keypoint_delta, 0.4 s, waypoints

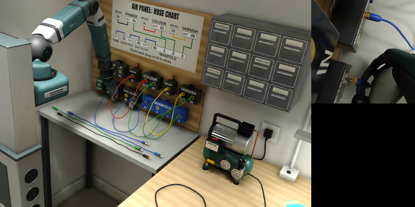R -178 820 1781, -21 67 72, 51 70 -50, 2, tips 18 34 106, 19 58 108, 7 44 65. Camera 897, 4 43 90, 100 -10 0

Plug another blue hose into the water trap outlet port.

R500501501503501499499495504t500503499i501496498m500500499
